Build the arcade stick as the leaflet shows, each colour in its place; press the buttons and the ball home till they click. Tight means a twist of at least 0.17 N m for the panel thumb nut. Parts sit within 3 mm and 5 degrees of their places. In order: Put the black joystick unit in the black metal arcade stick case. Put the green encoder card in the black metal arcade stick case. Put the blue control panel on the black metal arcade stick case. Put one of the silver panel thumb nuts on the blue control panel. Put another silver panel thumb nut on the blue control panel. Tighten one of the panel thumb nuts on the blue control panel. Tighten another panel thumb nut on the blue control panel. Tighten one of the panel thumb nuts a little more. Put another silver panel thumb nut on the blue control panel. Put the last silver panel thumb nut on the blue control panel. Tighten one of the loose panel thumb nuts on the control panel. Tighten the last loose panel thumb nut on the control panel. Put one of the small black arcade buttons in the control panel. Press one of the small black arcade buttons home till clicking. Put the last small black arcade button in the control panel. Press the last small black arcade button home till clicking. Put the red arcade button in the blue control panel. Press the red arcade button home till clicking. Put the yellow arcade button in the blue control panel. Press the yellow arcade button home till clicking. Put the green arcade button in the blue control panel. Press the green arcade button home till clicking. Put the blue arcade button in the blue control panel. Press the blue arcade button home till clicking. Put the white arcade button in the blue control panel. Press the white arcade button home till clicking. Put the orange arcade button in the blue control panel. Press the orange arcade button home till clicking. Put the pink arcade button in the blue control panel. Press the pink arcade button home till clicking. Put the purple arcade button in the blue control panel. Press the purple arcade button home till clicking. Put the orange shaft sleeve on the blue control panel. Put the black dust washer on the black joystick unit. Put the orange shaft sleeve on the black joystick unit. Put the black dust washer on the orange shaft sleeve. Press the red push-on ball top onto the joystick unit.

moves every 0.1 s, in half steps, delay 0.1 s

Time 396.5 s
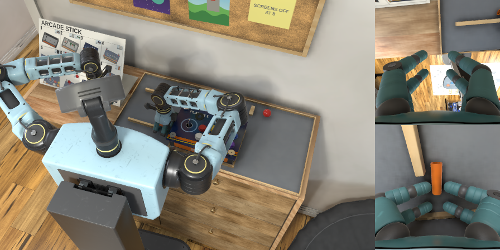C554 R473806468501600500543500590014t519485609i519516609m481516609r481485609e533726428 L413766472500600500591500458032t518525631i519476632m481476631r481524631e341709446

Rt500505500i500495500m500495500r500505500
Rt500499500i500501500m500495500r500505500
Rt500499500i500501499m500495500r500505500
Rm500495500r500505500
R501502498m500495500r500505500
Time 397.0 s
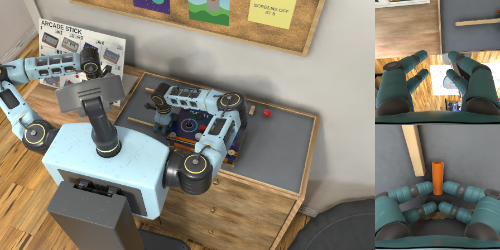C554 R473806468501600500543500590011t519487609i519515609m481509609r481492609e533726428 L413766471500600500591500458032t518525631i519476632m481476631r481524631e341709446

Rt500502499i500497499m500499499r500501499
R501502496t500503498i500495498m500498497r500502497
hold
Rt500503499i500495498m500497498r500503498
Ri500496498r500503498
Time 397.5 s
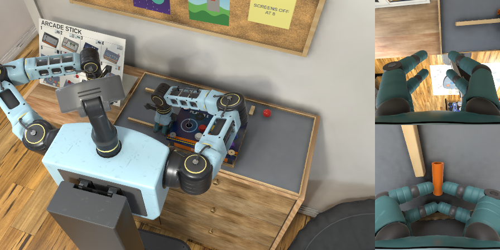C554 R472806468501600500543500590009t519488608i519513609m481507608r481494608e533726428 L413766472500600500591500458032t518525631i519476632m481476631r481524631e341709446

hold
hold
R501486498
R501470498
R501444498
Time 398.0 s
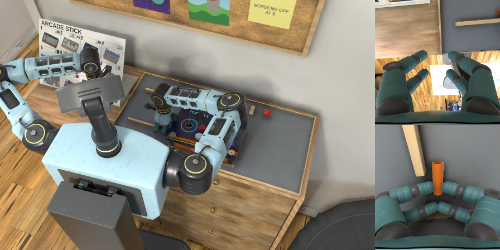C554 R472805468501600500543500590008t519489609i519513609m481506608r481494608e533726428 L413766472500600500591500458032t518525631i519476632m481476631r481524631e341709446

R502424499 L501496496t500502500i500497500m500497500r500503500
R507408496500498500500 L503482497
R515400492500496500500e520450489 L509466498500502500500t500499500i500502499m500501500r500499500
R533394487500492500500e536446477 L532448505500512500500t500495499i500508498m500508498r500493499
R549390481500488500500e548442466 L561436512502522501500t500496500i500504500m500504500r500496500
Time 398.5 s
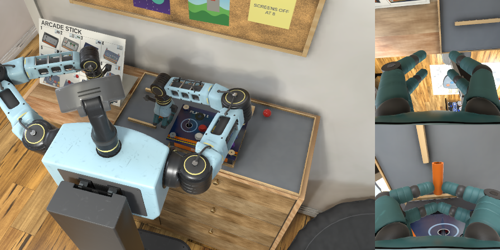C554 R473790467500600501542499591008t519489609i519513609m481506608r481494608e536720427 L414763472500600500591500458034t518525631i519475631m481474631r481525631e341708446

R564390475500486500500 L591436518502532501500t500497499i500505499m500505499r500496499e579460550
R571390473498484499500 L606440521502536501500t500501500i500499500m500499500r500501500e595456553
R572392473498482499500 L597454518500534500500t500500501i500499500m500499500r500500501
R568396474498482499500 L575468514501526498500t500500501r500501501
R557412477498486499500 L546480507501516498500
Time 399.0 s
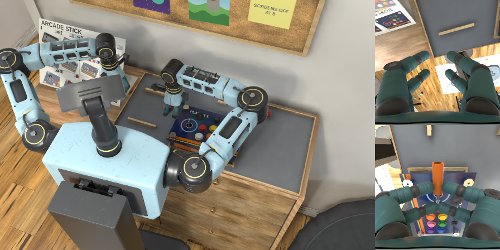C554 R485769463500600501533499594008t519489609i519513609m481506608r481494608e546709419 L430753476499600500580501441027t518523631i519479631m481478631r481522631e355701454

R539432482498490501500 L522490502
R518460489498494508500
R501480496497496516500
R483494501497498530500
R469502506495500544500
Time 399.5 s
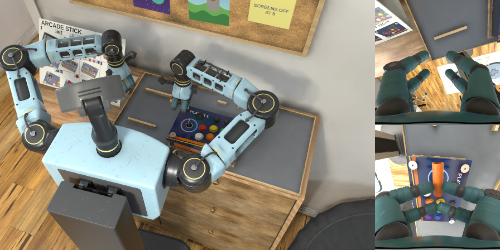C554 R491759461495600500528501596008t519489609i519513609m481506608r481494608e552706412 L434751476500600500577500436027t518522631i519479631m481478631r481522631e360699457

R462506508496500557500
R456506508496500563500
R453508509497500566500
R452508509497500568500 L501498496
R453508509495500567500e516558482 L512494493495500494500
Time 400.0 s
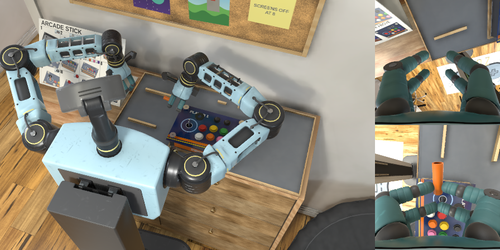C554 R482760463459591497524514596008t519489609i519513609m481506608r481494608e556714409 L434751476500600500577500437027t518522631i519479631m481478631r481522631e360699457

R452508509494500569500 L528490490487500486500
R451508511496502570500 L555482483477500472500
R451510511496502570500 L578476477468500459500
R451512511497502568500 L594472471460500451500
R453512509496502563500 L600470471459500448500e526526518
